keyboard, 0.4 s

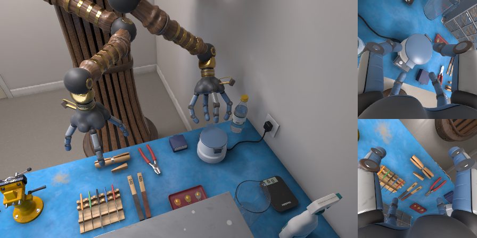R -298 743 604, 0 100 0, 94 0 34, 195, tips 0 -110 179, 109 0 179, 0 109 179, -109 0 179. L 160 759 750, 11 75 -66, 13 -67 -73, 112, tips 0 66 179, 65 0 179, 0 -65 179, -65 0 179. Camera 920, 2 72 70, 100 -2 0

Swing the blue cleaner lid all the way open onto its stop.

L> d3 f20 s23 q1
